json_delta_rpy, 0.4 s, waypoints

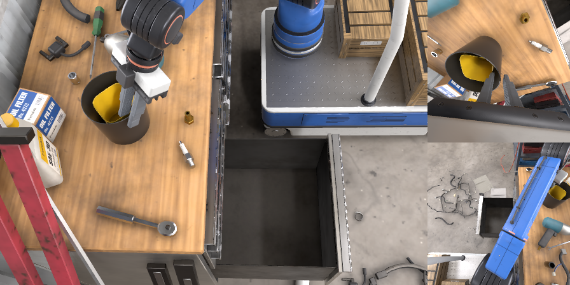R 723 671 818, 37 23 -90, -65 75 -8, 24. Camera 446 1126 1658, 9 -42 -90, -100 -4 -8

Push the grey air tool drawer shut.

{"arm": {"position": {"x": -27.3, "y": -2.0, "z": 44.4}}}
